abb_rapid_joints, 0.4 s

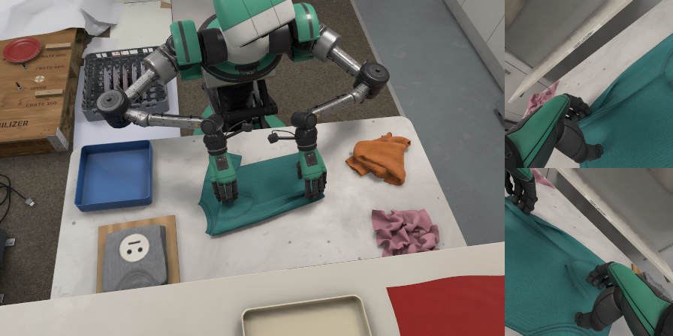R joints 97 60 -70 125 51 -79 62, 576 -165 23, 5 0 -100, 100 3 5, 60, tips 15 9 124, 21 84 125, 4 84 125, -13 84 122, -27 87 110. L joints 104 37 -77 108 47 -85 70, 627 72 24, 5 1 -100, -100 -3 -5, 60, tips 15 -10 125, 21 -84 125, 4 -84 125, -13 -85 122, -27 -87 110. Torso joints 61. Base. Camera 1168 -263 1093, -51 15 -85, 25 97 2
T_ROB_R: MoveAbsJ [96.7,59.9,-70.1,125.1,50.6,-79.4,62.0], vmax, fine, tool0;
T_ROB_R: g_MoveTo 59.8;
T_ROB_R: Set_thumb [14.7,9.4,124.5];
T_ROB_R: Set_index [21.3,84.3,125.1];
T_ROB_R: Set_middle [4.1,84.2,124.9];
T_ROB_R: Set_ring [-12.6,84.4,121.9];
T_ROB_R: Set_little [-27.3,86.9,109.6];
T_ROB_L: MoveAbsJ [103.7,37.5,-77.3,108.3,46.6,-85.2,69.8], vmax, fine, tool0;
T_ROB_L: g_MoveTo 59.8;
T_ROB_L: Set_thumb [15.0,-9.5,124.6];
T_ROB_L: Set_index [21.2,-84.3,125.4];
T_ROB_L: Set_middle [3.9,-84.4,125.4];
T_ROB_L: Set_ring [-12.7,-84.8,121.8];
T_ROB_L: Set_little [-27.3,-87.0,109.6];
Set_torso [60.8];
Set_base [0.0,0.0,0.0];

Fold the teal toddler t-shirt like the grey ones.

T_ROB_R: MoveAbsJ [95.7,62.7,-69.5,130.6,50.6,-80.7,64.4], vmax, fine, tool0;
T_ROB_R: g_MoveTo 59.9;
T_ROB_R: Set_thumb [14.8,9.3,124.5];
T_ROB_R: Set_index [21.2,84.5,125.1];
T_ROB_R: Set_middle [4.2,84.3,124.9];
T_ROB_R: Set_ring [-12.6,84.5,121.9];
T_ROB_R: Set_little [-27.2,86.9,109.6];
T_ROB_L: MoveAbsJ [102.9,39.2,-76.9,113.9,46.4,-87.9,72.6], vmax, fine, tool0;
T_ROB_L: Set_thumb [15.0,-9.3,124.6];
T_ROB_L: Set_ring [-12.6,-85.0,121.8];
T_ROB_L: Set_little [-27.2,-87.0,109.6];
Set_base [0.0,-0.1,0.0];
